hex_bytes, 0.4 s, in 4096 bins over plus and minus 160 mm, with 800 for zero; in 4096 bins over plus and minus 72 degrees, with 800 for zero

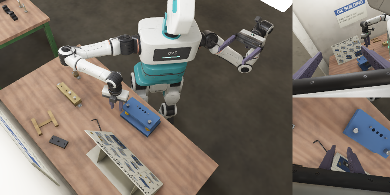R -85 1112 634, 1 100 0, 96 0 -27, 38. L 475 793 770, -75 15 -64, -60 22 77, 128. Base. Camera 1283, 6 84 54, 100 -7 0

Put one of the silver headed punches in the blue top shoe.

7596547FC8017FD9C8B41800800800800800800000800800800
